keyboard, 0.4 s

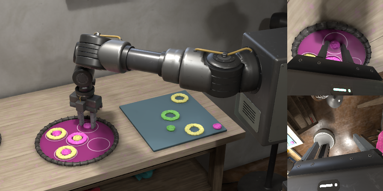R 708 683 1657, 0 100 0, 96 0 29, 110. L -213 991 1453, 0 100 -1, 90 0 -43, 39. Camera 1010, 0 51 86, 100 1 0

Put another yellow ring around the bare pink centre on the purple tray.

L> d51 r25 s4 e1 z40
